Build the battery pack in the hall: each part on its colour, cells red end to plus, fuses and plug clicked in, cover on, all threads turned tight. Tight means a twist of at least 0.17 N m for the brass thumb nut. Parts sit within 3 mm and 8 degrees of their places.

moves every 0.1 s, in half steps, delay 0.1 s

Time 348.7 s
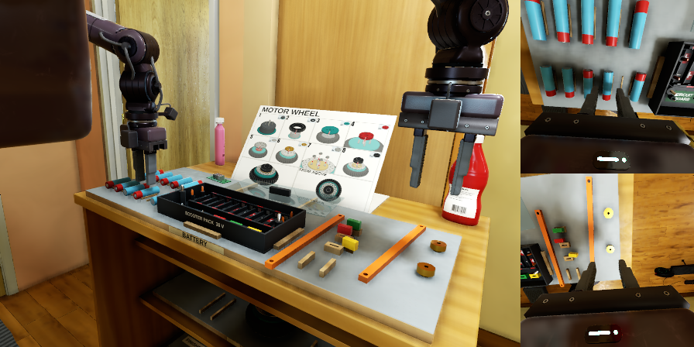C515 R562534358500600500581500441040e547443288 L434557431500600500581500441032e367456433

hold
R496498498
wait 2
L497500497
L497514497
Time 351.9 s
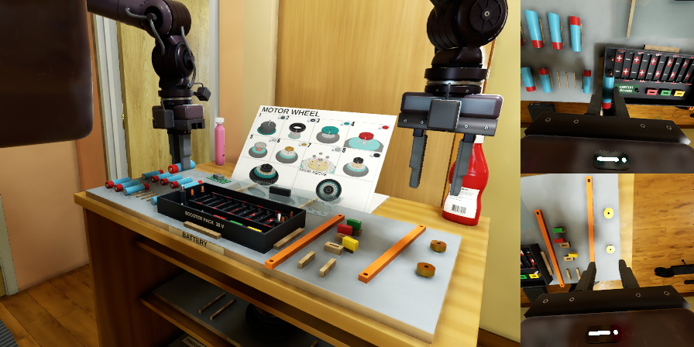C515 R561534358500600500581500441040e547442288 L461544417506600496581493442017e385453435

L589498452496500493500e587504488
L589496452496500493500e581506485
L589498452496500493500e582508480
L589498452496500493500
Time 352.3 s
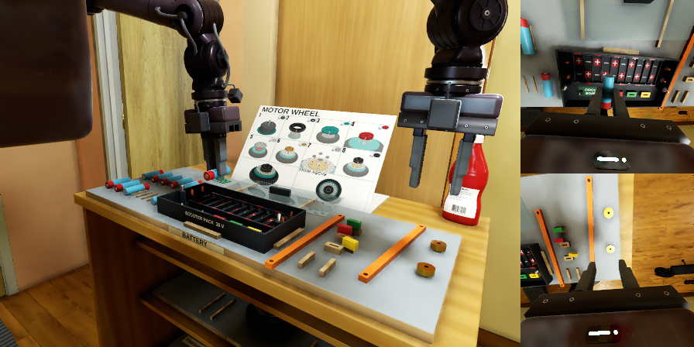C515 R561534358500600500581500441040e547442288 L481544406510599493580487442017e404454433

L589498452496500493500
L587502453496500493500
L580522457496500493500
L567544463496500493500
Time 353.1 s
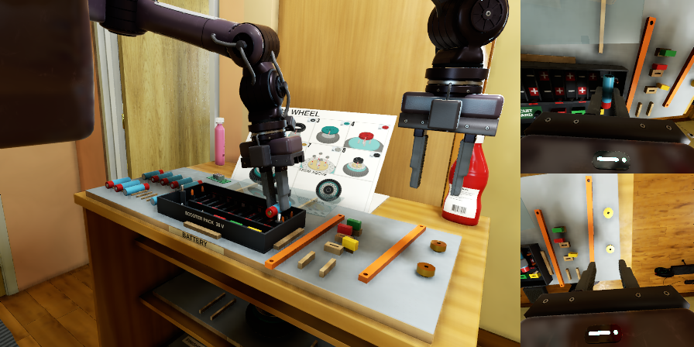C515 R562534358500600500581500441040e547442288 L510557392517598488579479443017e430465422

L496498501
hold
hold
hold
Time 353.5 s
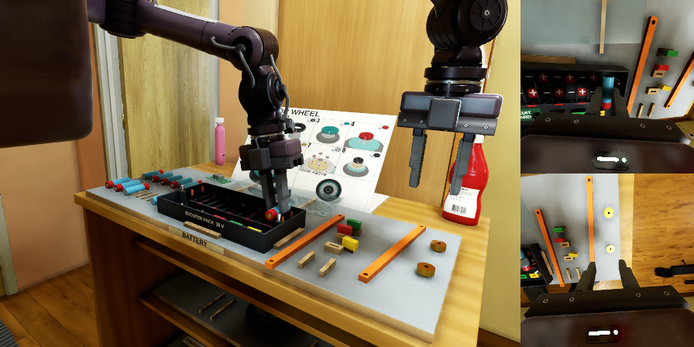C515 R561534358500600500581500441040e547442288 L510557392517598488579479443017e430466422

hold
L494498500
hold
hold
hold
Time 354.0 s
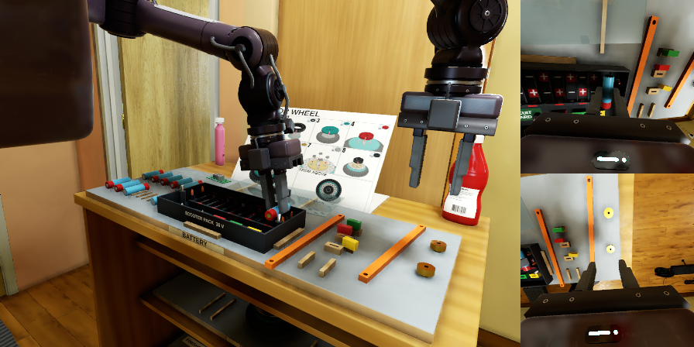C515 R561534358500600500581500441040e547442288 L509557392517598488579479443017e430466422

L497512500
L497524500499500501510
L497518500499500501506
hold
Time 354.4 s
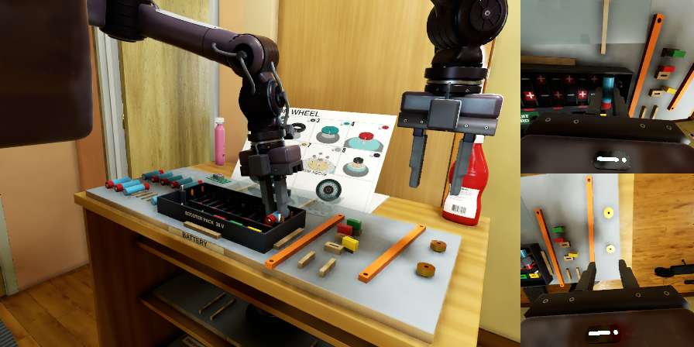C515 R561534358500600500581500441040e547442288 L509561392516598487579479443017e430468422

hold
hold
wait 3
L496486498513500518500
L496474498527500532487
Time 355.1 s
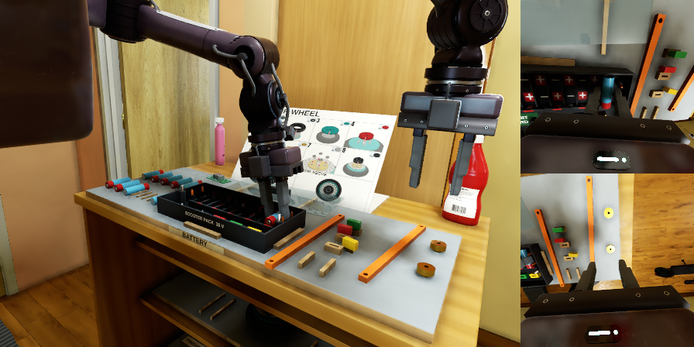C515 R561534358500600500581500441040e547442288 L509561392517598488579479443023e431468422

L500478494520500525500
L499490496
hold
hold
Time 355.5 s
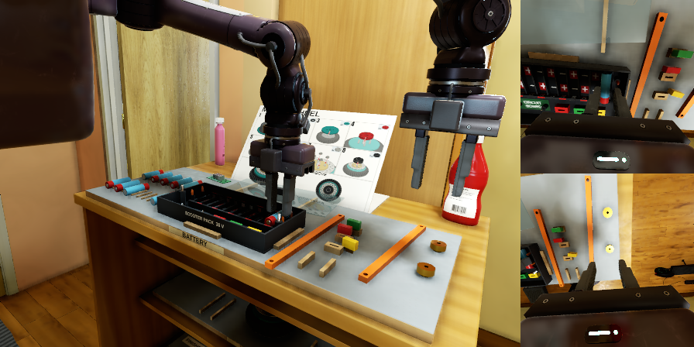C515 R562534357500600500581501441040e547442288 L510557391500600500581500441016e442464411

hold
L499500499
L500508497
L497516497
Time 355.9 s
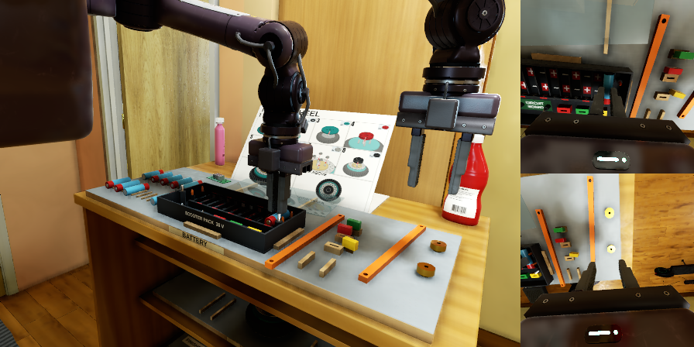C515 R561534358500600500581500441040e547442288 L509557392501600500581499441010e442464412

L496520498
L496522498e508508490
L496526498
L497526500
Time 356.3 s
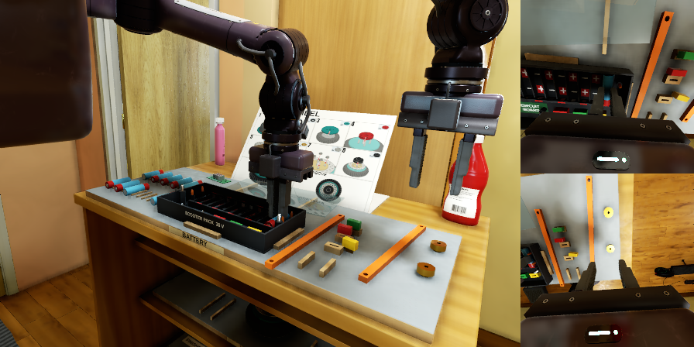C515 R561533358500600500581500441040e547442288 L510561392501600500581500441010e442465411

L497528500
hold
hold
L493490501500500500497
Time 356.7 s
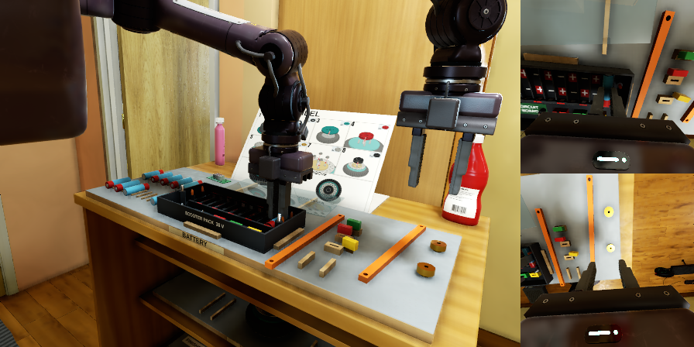C515 R561533357500600500581500441040e547442288 L510561392501600500581499441012e443465410

L486456505500500500520
L461430517
L434426525500502500500
L412452537
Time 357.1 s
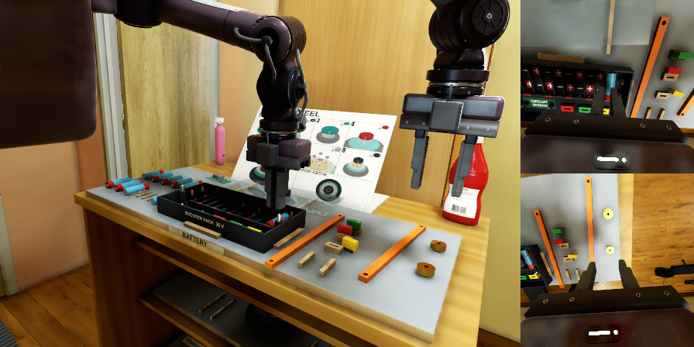C515 R562534358499600500581500441040e547442288 L507553394500600500581500441007e438461415

L403480545500502500500e418480556
L403496548500504500500e416474547
L403500548e416474539
L402500546e412484534
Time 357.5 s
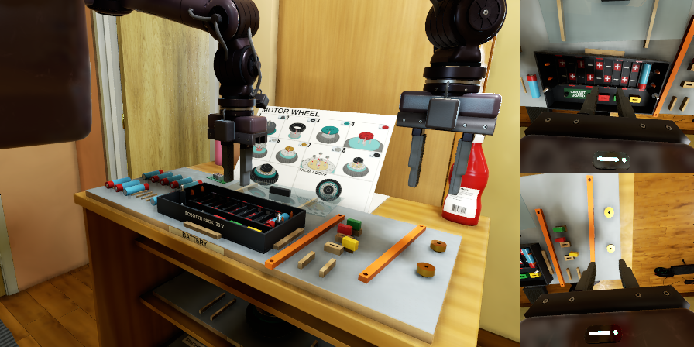C515 R561533358500600500581500441040e546443288 L487547403501600500580499440031e420455427

L400500545499502501500e408492530
L400500545500504500500
L402502546
L404512547
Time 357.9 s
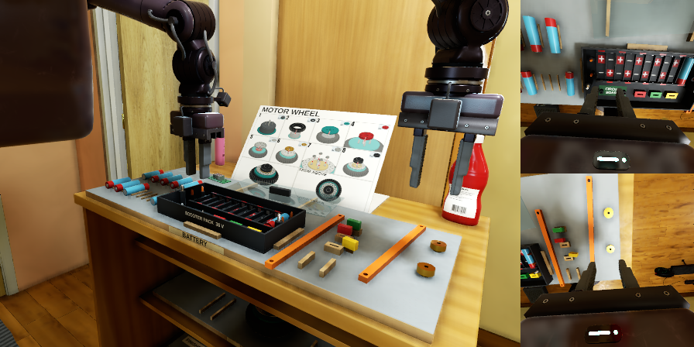C515 R561534358500600500581500441040e547442288 L465547414501600500579499438031e398452434

L415524543499502501500e419508503
L444542527e456516502
L473550511e486532505
L490534504501500501500e501526504
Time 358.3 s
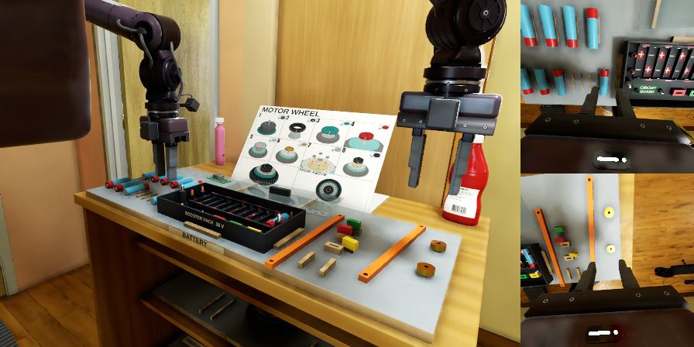C515 R561533358500600500581500441040e547442288 L448553422501600499578499437031e381455435

L497510500e507512502
hold
hold
hold
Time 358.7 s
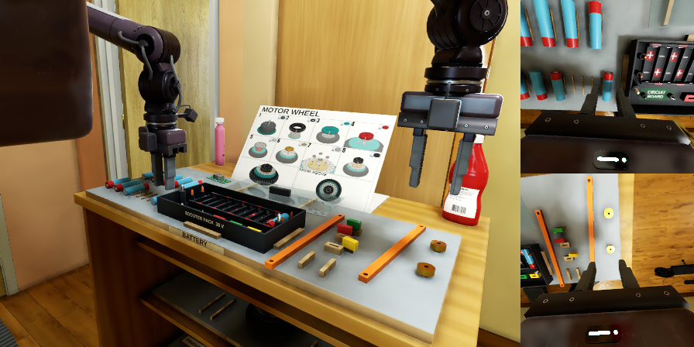C515 R561534358500600500581500441040e547442288 L447557423500600500578500437031e380458436

hold
L499514499
L499530499
L496532498
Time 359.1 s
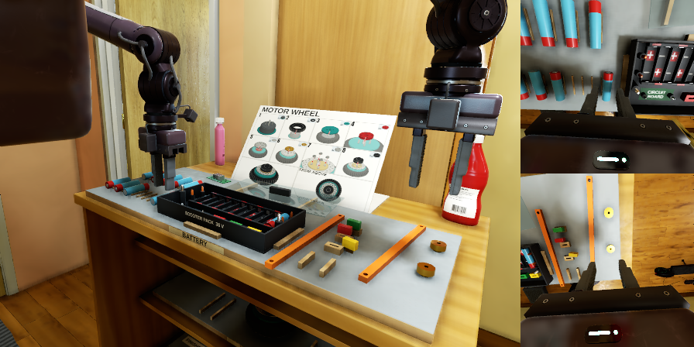C515 R561534358500600500581500441040e547442288 L447558423500600500578500437031e381459436

L497526500
L496514498
L496504498
L499500499
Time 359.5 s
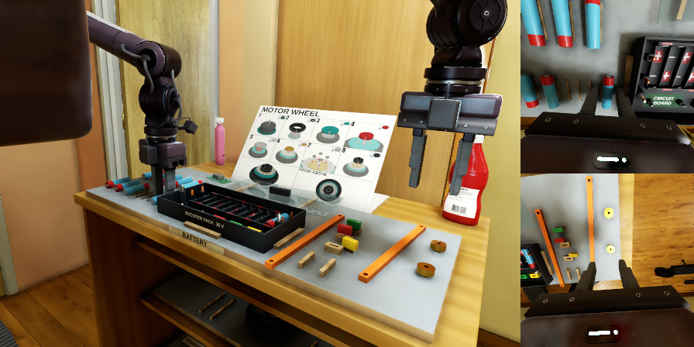C515 R561534358500600500581500441040e547442288 L447564423500600500578500437031e382462436

L499498499500500500469
hold
hold
hold
hold
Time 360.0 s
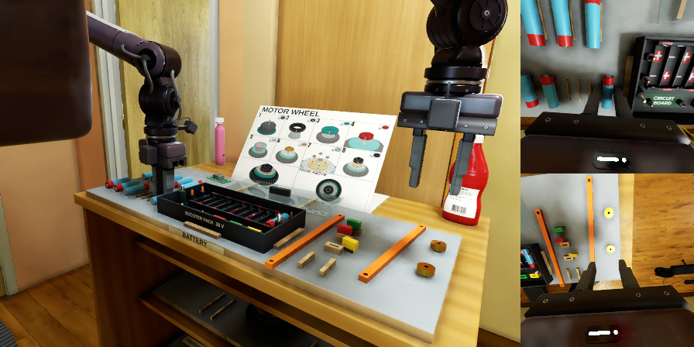C515 R561534358500600500581500441040e547442288 L447564423500600500578500437018e382462436

hold
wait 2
L499466499
L504430496
L523416487499498499500e507460496
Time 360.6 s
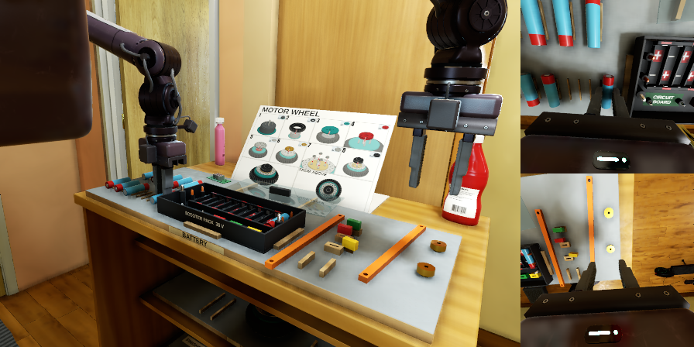C515 R561534358500600500581500441040e547442288 L447561423500600500578500437017e381461436

L545422475496498496500e530462494
L570446464495498494500e555476495
L587474459496498493500
L594490455495498491500
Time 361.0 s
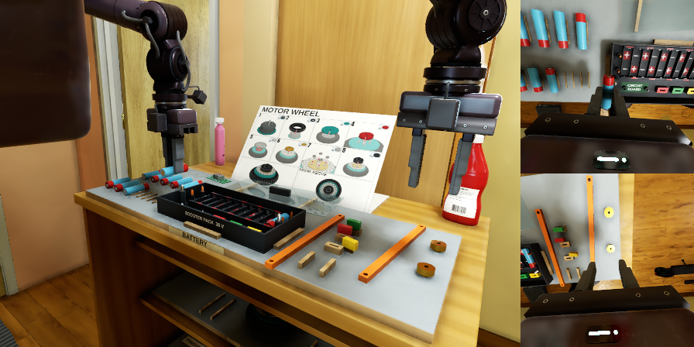C515 R561533358500600500581500441040e547442288 L457546418503600498579496438017e386453435

L594496452493498490500
L594498452493498490500e577508487
L593498453495498491500e582508480
L593498453495498491500e580512475
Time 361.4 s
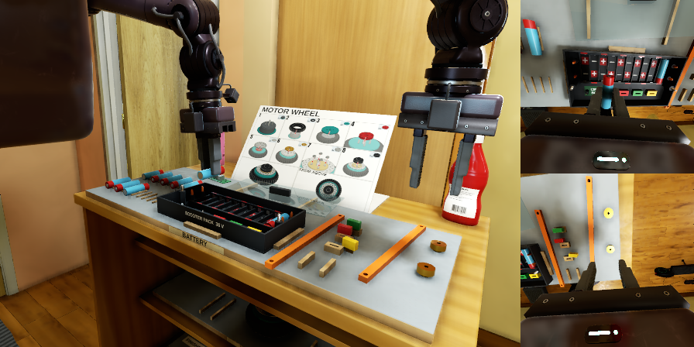C515 R561534358500600500581500441040e547442288 L478544408509599493579489440017e404455433

L591502455495498491500e573516474
L584522459495498491500e569526472
L570544466493498493500e558534474
L541558479
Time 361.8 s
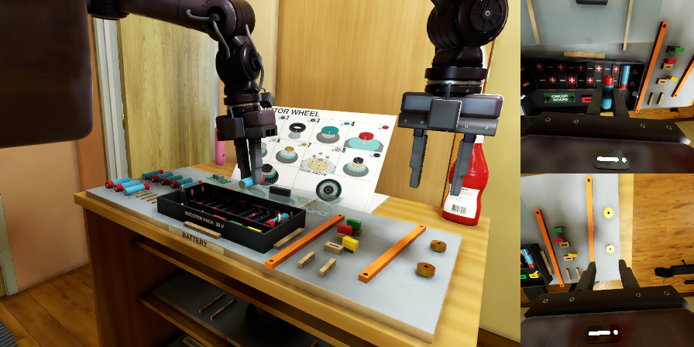C515 R561534358500600500581500441040e547442288 L499547398515598490579482442017e420458427

L515556492
L500534500
hold
L496500498
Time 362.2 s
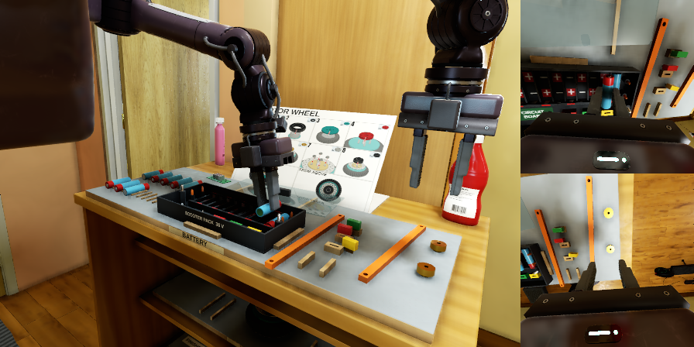C515 R561534358500600500581500441040e546443288 L505558395516598488579479442017e426465425

hold
L497498500
hold
hold
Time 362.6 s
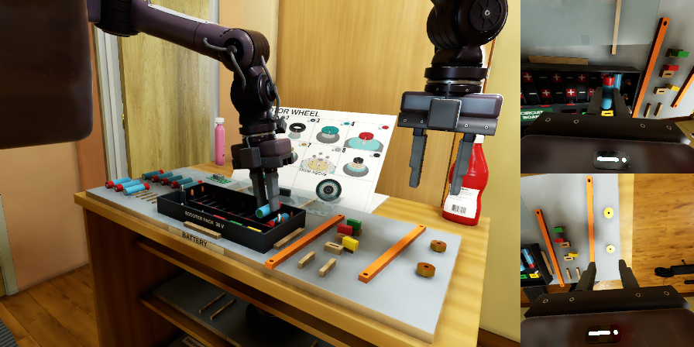C515 R561534358500600500581500441040e546443288 L505558395517598488579479442017e426465425

hold
hold
hold
L496510498500500497500
L496522498500500497510
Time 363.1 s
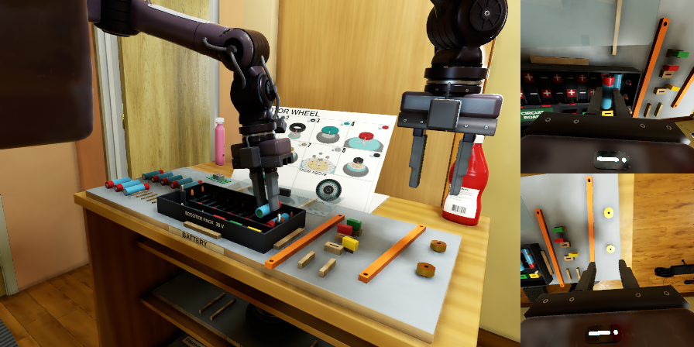C515 R561534358500600500581500441040e546443288 L505558395517598488579479442017e426465425

L494516500500500500506
hold
L497500500
hold
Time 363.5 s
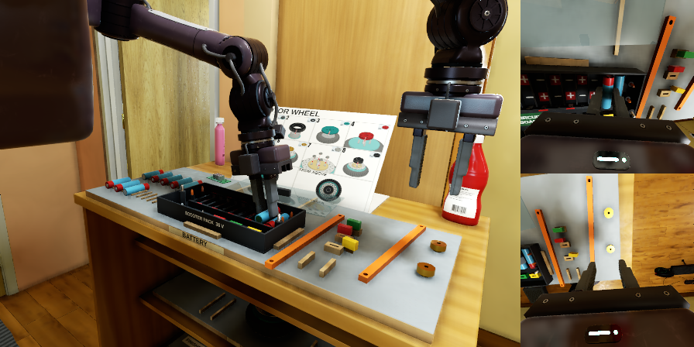C515 R561534358500600500581500441040e546443288 L505561395517598488579479442018e426467425

hold
L496496498503500503500
L496486498513500518500
L497476500524500532487
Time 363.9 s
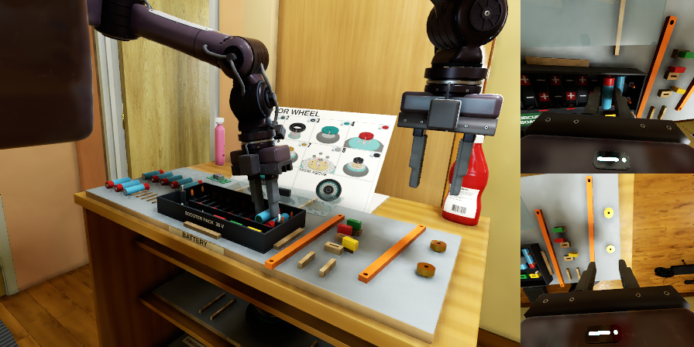C515 R561534358500600500581500441040e546443288 L505561395516598489579480442023e427467424

L499478499519500524500
hold
L494496503501500501494
L493498504500500500494
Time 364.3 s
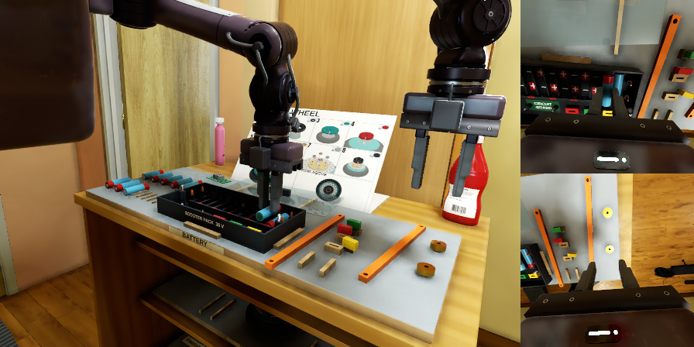C515 R562534357500600500581501441040e546443288 L505557395501600500581500441015e437463416

L496498501
L499500499
L500508497
L497516497e507506493
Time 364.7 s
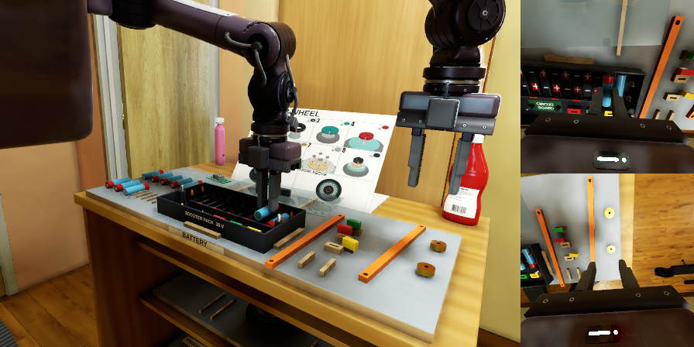C515 R561534358500600500581500441040e546443288 L505557396501600500581500441015e438463416

L496518498
L496518501
L496524501
R497498500 L497526500
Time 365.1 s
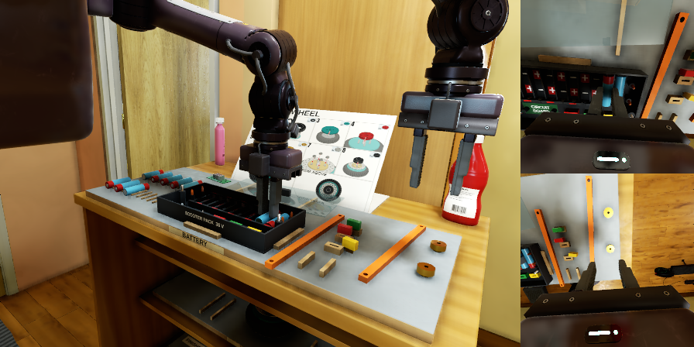C515 R561534357500600500581500441040e547442288 L505561395501600500581500441015e438464415

L496528501
hold
hold
hold
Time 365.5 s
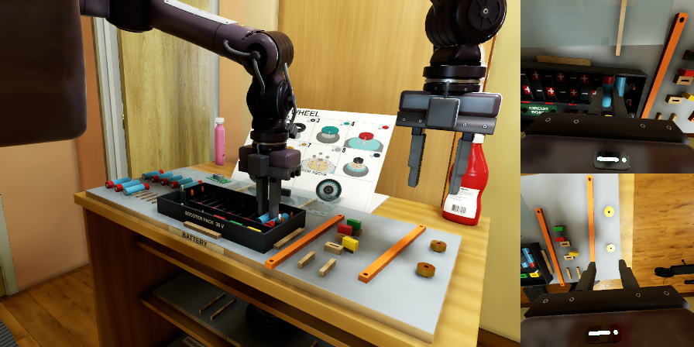C515 R561533357500600500581500441040e547442288 L505561395502600499581498441015e438464415

L493492504
L487458509503500503517
L472430526e471454521
L447426543e450450535
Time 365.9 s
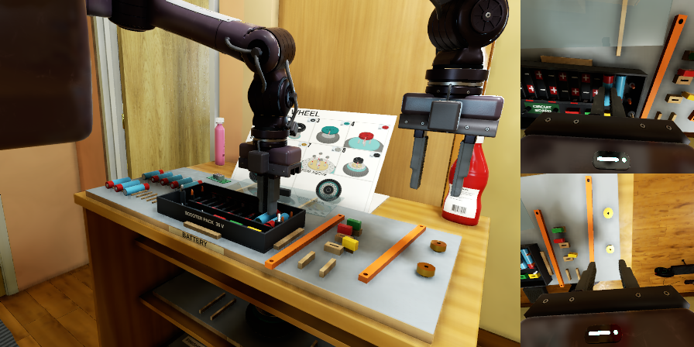C515 R562534358500600500581500441040e547443288 L505558396501600500581499441008e437462416

L431450558e436466542
L423480570e433486542
L424496577e430496539
L427500577e428494533
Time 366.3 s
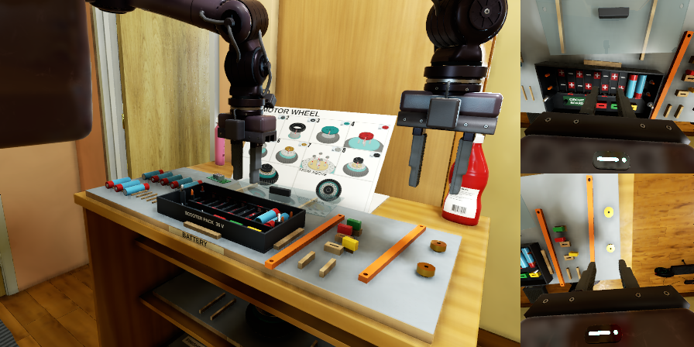C515 R561533357500600500581500441040e546442288 L491547409501600500581499441032e422454426

L426500573e428494528
L423498573e425496525
L422498574e428498519
L423500576e431498514
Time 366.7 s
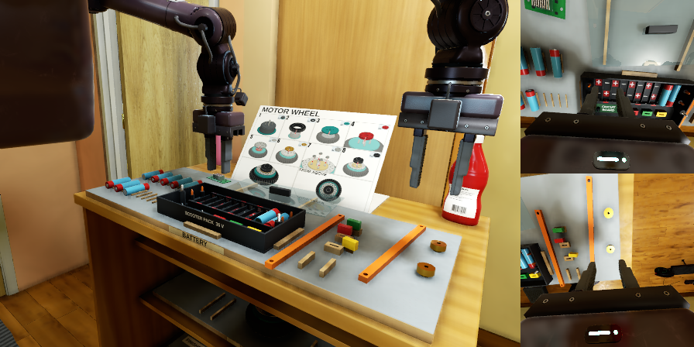C515 R562534358500600500581500441040e547442287 L476547426501600500581499441032e405453433

L424500574e436502510
L424502574e440502506
L427512572500498500500e449504503
L435526565
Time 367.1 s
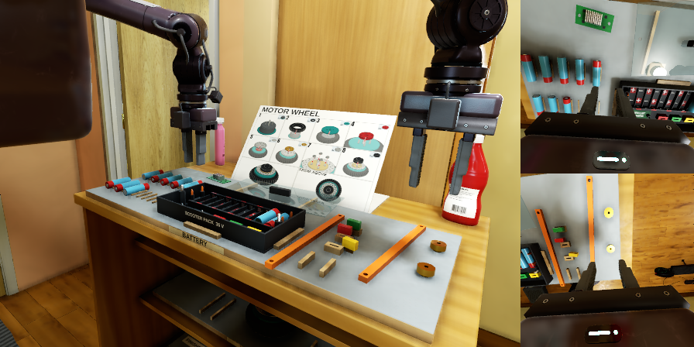C515 R561534358500600500581500441040e547442288 L459547442501600500581499441032e389453435

L456542543
L478550520
L493534504
hold
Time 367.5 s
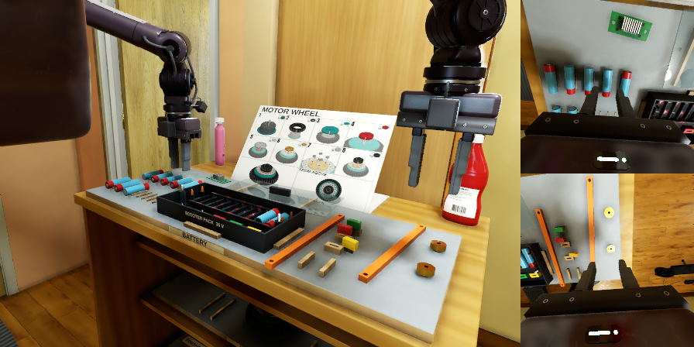C515 R561533358500600500581500441040e547442288 L449556453501600500581499442032e382457436

hold
hold
hold
hold
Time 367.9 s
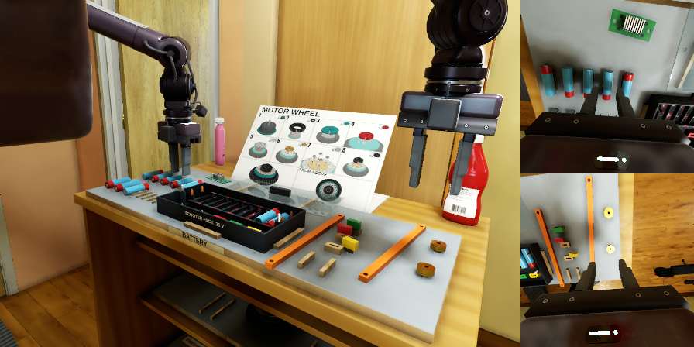C515 R561534358500600500581500441040e547442288 L449557453501600500581499442032e382457436

L499500499
L500500497
hold
hold
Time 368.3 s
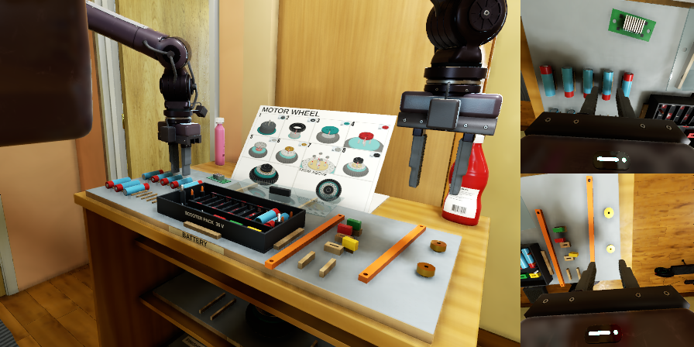C515 R561534358500600500581500441040e547442288 L449557452501600500581499442032e383457436

hold
L497514500
L497528500500502503500
L497532500
L499526499
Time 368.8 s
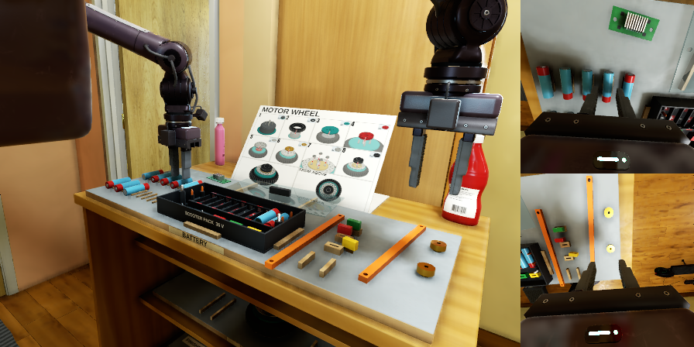C515 R561533358500600500581500441040e547442288 L449560452500600500581500441032e384459436

L499514499
hold
hold
L496498498500500500469
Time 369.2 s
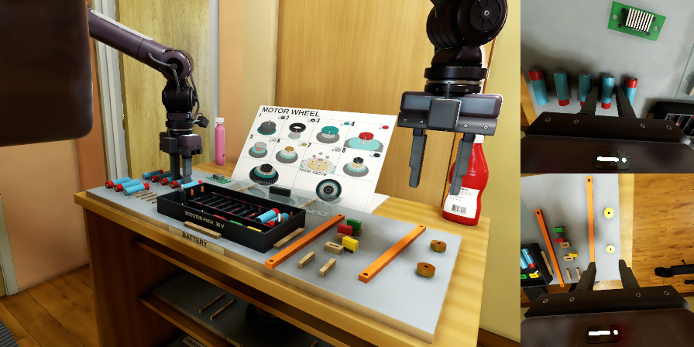C515 R561534358500600500581500441040e547442288 L450564453500600500581500441032e385461436

hold
hold
hold
hold
